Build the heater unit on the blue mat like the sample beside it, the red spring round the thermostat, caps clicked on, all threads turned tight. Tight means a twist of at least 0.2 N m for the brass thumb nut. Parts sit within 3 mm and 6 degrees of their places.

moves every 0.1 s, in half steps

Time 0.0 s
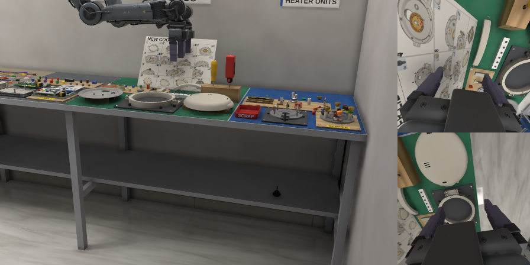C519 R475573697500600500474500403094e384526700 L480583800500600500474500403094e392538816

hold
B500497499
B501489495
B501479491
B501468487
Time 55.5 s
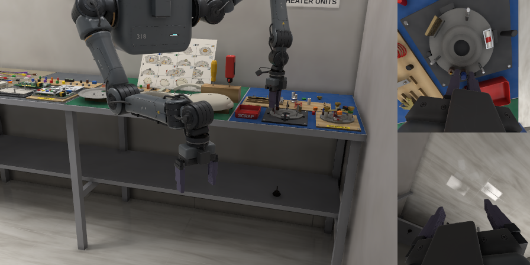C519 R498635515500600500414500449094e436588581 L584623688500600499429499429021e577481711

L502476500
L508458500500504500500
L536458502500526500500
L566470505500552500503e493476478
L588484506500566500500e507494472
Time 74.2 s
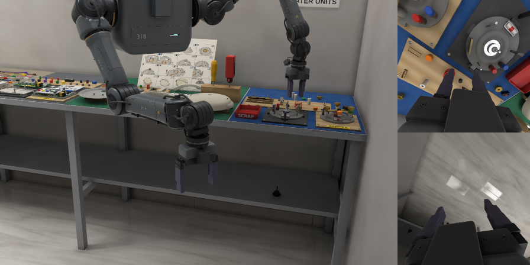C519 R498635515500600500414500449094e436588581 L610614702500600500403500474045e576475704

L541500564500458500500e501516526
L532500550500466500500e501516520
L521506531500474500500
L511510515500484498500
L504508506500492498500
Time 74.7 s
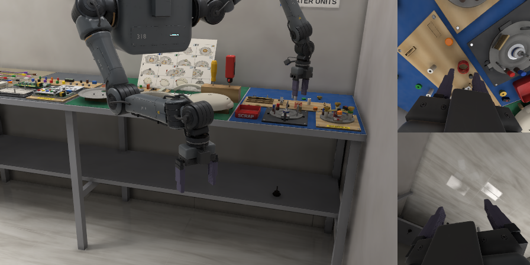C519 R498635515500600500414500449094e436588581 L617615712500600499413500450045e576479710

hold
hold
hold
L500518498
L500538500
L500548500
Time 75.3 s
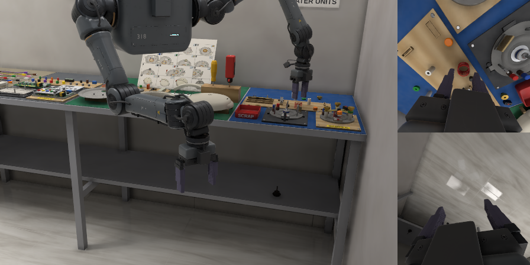C519 R498635515500600500414500449094e436588581 L617619712500600499413500450045e578483711

L500546500
L500534500
L500522500
hold
hold
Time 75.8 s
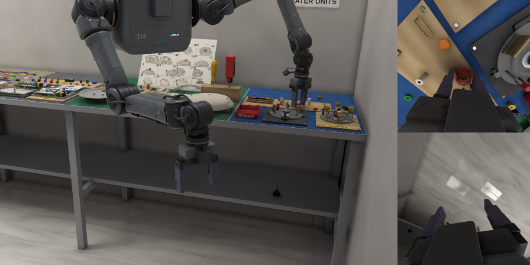C519 R498635515500600500414500449094e436588581 L617627712500600499413500450045e580490713

L500500500500500500487
hold
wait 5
L500500500500500500495
hold
hold
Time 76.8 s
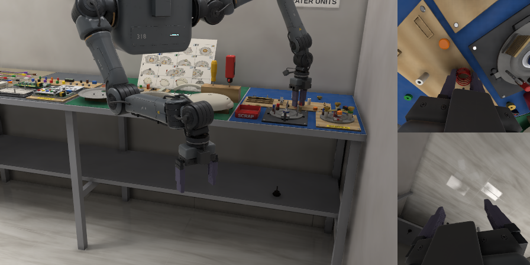C519 R498635515500600500414500449094e436588581 L617627712500600499413500450035e580490713

L500476500
L500448500
L502416498e473428479
L494400490
L474420459
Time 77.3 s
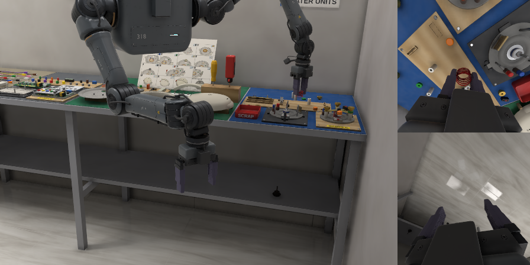C519 R498635515500600500414500449094e436588581 L617611711500600499413500450035e574476709

L452454426
L438482407
L435496401e495480476
L438512407
L448528417
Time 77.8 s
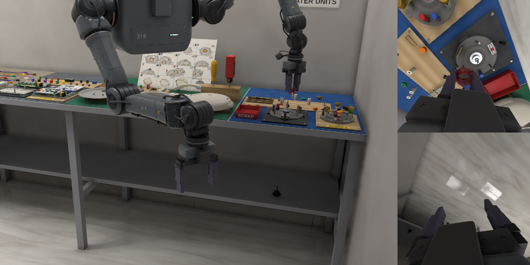C519 R498635515500600500414500449094e436588581 L602605690500600500413500450035e571467703

L466550448
L487562479
L498552496e528544499
L500536500
L502518500
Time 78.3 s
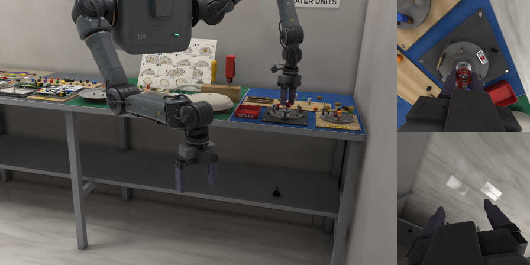C519 R498635515500600500414500449094e436588581 L596618680500600499414499450035e579479703

hold
L500500502
hold
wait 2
L500502500502500500500
L500506500
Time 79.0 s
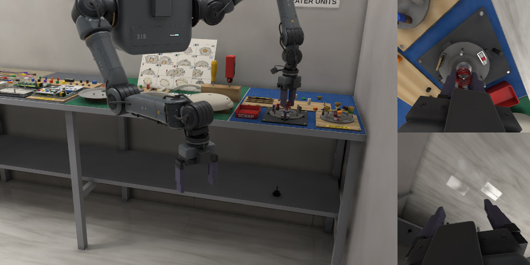C519 R498635515500600500414500449094e436588581 L596619680500600500414500450035e579480703

L500510500502500502500
L500510500
L500508500
L500508500
L500510500
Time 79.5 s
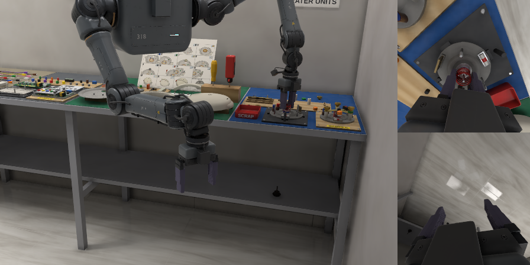C519 R498635515500600500414500449094e436588581 L596622680499600501414499450035e580482703

L500510500
L500510500
L500510500
hold
L500502500
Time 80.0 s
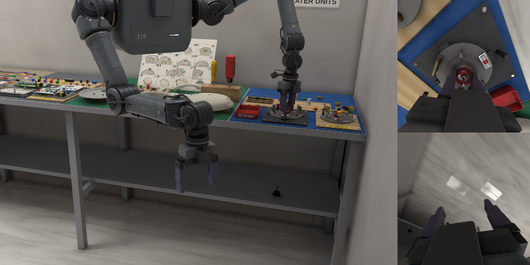C519 R498635515500600500414500449094e436588581 L596624680499600501414499450035e581485704

hold
hold
L500502500500500500510
L500502500500500500508
hold
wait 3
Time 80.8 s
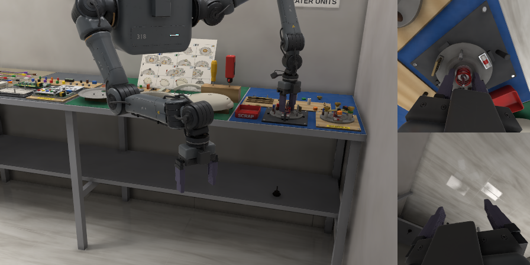C519 R498635515500600500414500449094e436588581 L596625680499600501414499450043e581485704

L500486500
L500464500
L506440508500500500482
L517420521e456424492
L534430544e460438496
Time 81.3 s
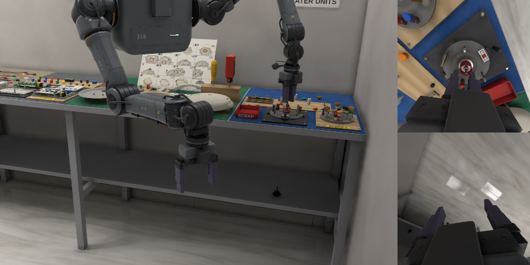C519 R498635515500600500414500449094e436588581 L598612682499600501413500450025e575473703

L557464571e480474509
L568492587e497504516
L572500592e507518514
L572500592498500498500e509522516
L571500594
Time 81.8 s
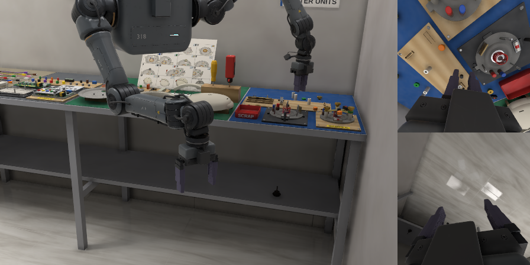C519 R498635515500600500414500449094e436588581 L616608705499600500413499450025e574473706

L570500592
L568500587
L558508573
L543522556
L524530533
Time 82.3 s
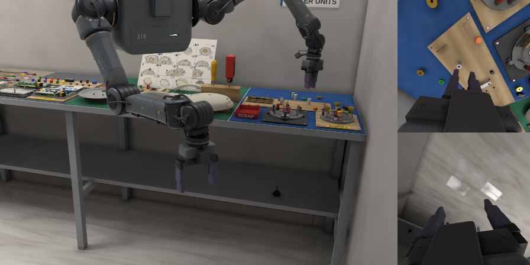C519 R498635515500600500414500449094e436588581 L633610727500600499413499450025e578484712

L509530512
L504522502
hold
L500502500
hold
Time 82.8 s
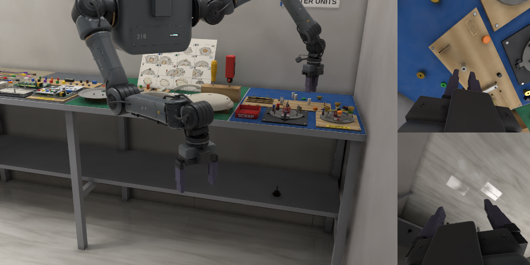C519 R498635515500600500414500449094e436588581 L634614729500600500413500450025e580489713

hold
L500518500
L500538500
L498548500
L498546500
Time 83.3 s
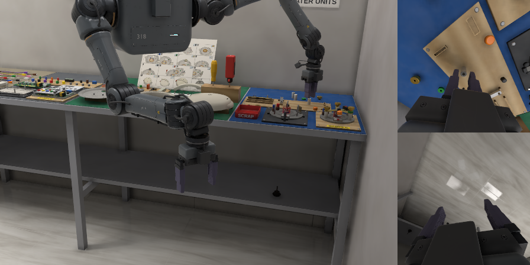C519 R498635515500600500414500449094e436588581 L634623729500600500413500450025e581494714

L500534500
L500522500
hold
L500502500
L500500500500500500483
L500500500
hold
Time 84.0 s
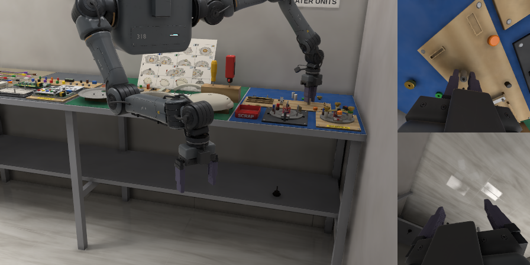C519 R498635515500600500414500449094e436588581 L634627729500600500413500450025e582499715

hold
hold
hold
hold
hold
L500476500e498478490
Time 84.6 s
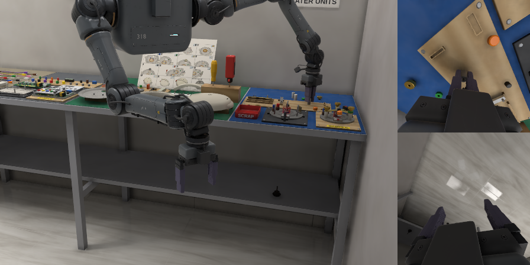C519 R498635515500600500414500449094e436588581 L634626729500600500413500450015e582499715

L498448496
L481432479
L458432458
L437456437
L422486420e479446479
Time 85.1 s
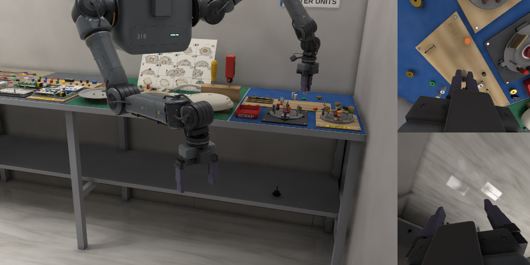C519 R498635515500600500414500449094e436588581 L623611718500600500414500450015e577481711

L414500414e483458479
L414500414e485466483
L416498412e487472487
L416500414e491478488
L416500416e495486488
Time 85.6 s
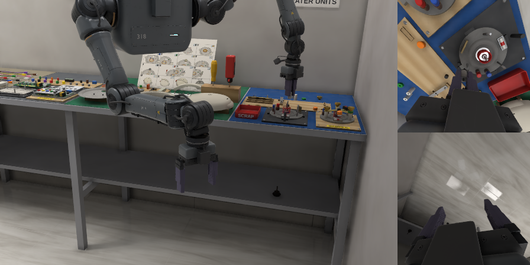C519 R498635515500600500414500449094e436588581 L600611693500600500414500450015e573471706

L420500420e498492490
L431500431e502498490
L447500443
L462500460
L475500475
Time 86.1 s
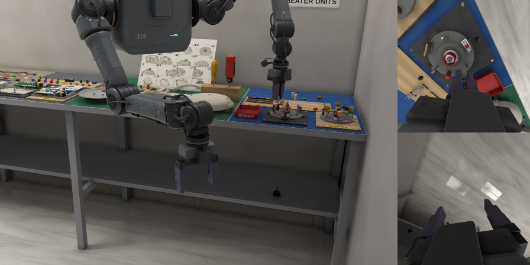C519 R498635515500600500414500449094e436588581 L584611678500600500414500450015e573471704

L487500487
L494500496
hold
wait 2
L500502500
L500506500
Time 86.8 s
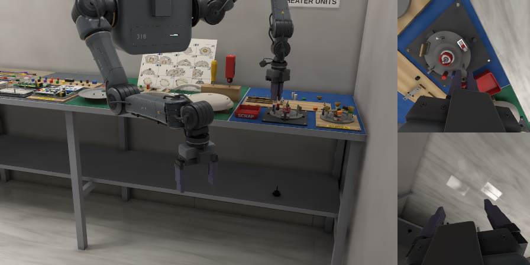C519 R498635515500600500414500449094e436588581 L583611677500600500414500450015e574471703

L500510500
L500510500
L500510500
L500510500
L500508500
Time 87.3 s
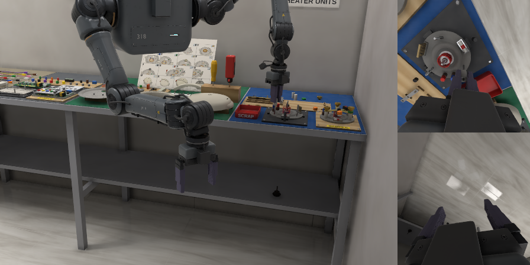C519 R498635515500600500414500449094e436588581 L583614677500600500414500450015e576474704

hold
hold
hold
L500514500
L500528500
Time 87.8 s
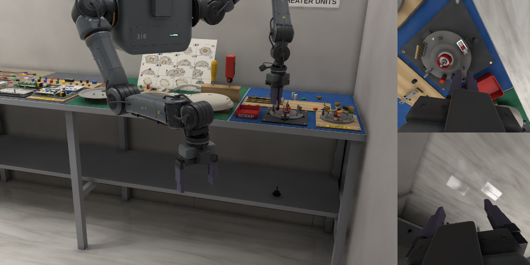C519 R498635515500600500414500449094e436588581 L583617677500600500414500450015e577476704

L500536500
L502536500
L500530500
L500518500
L500508500
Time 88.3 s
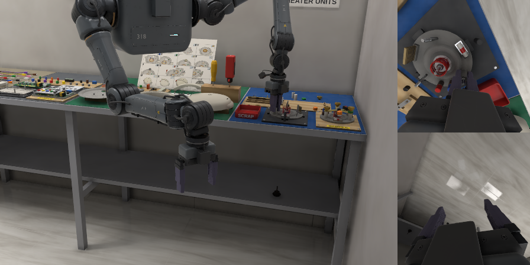C519 R498635515500600500414500449094e436588581 L583624677500600500414500450015e581485706

hold
hold
L500500500
hold
hold
hold
L500500500500500500510
L500500500500500500508
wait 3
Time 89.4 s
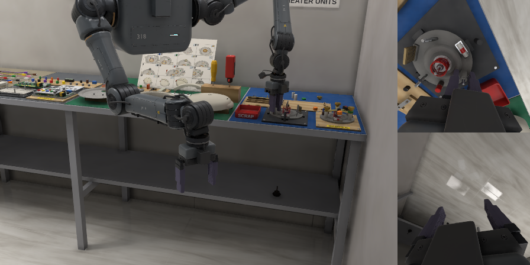C519 R498635515500600500414500449094e436588581 L583624677500600500414500450023e581485706

hold
L500490500
L500468500
L505446512
L520432539
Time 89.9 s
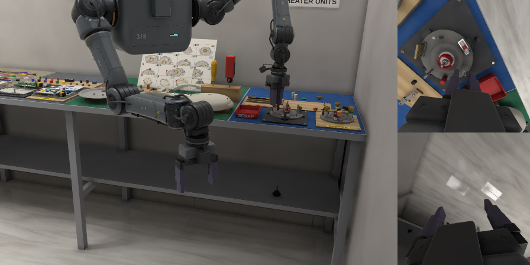C519 R498635515500600500414500449094e436588581 L584616679500600500414500450023e577477705

L535440566500500500503
L548468592e466460508
L555492607e485488513
L559500611e495504516
L559500611e501512518
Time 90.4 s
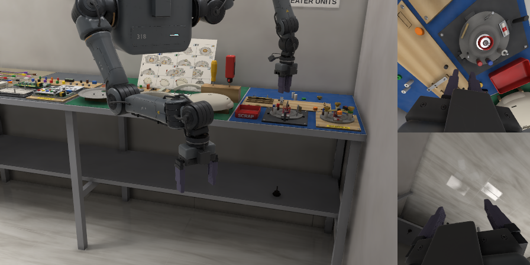C519 R498635515500600500414500449094e436588581 L598609706500600500413500450026e569468708

L559500611e505518520
L559500611e509524520
L559500611e513532521
L557500611e515538525
L557500609e515544527
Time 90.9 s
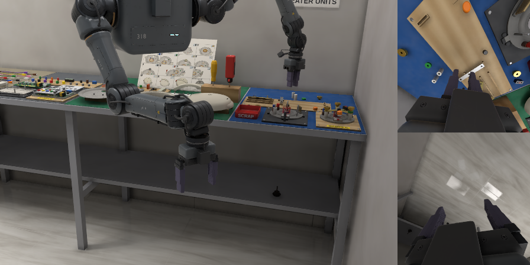C519 R498635515500600500414500449094e436588581 L614609737500600500413499450026e572476714

L553504601e515550527
L546510586
L533518562
L517528531
L506530508
